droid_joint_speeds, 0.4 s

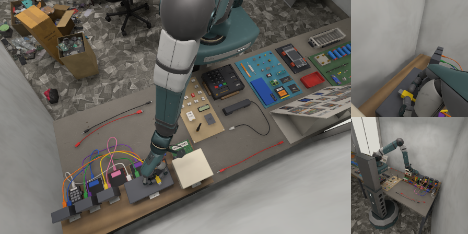R joints 47 52 117 -37 45, 469 -382 954, 52 7 -85, 16 -99 2, 4, tips 18 32 107, 18 60 108, 7 44 68. Torso joints 800. Base. Camera 520 -355 1690, -33 18 -93, 40 92 3

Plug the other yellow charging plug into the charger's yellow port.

[0.00, 0.13, 0.03, -0.36, 0.15, 0.99, 0.000, 0.000, 0.000, 0.000, 0.000, 0.000, 0.000, 0.000, 0.000, 0.000, 0.000, 0.000, 0.000]
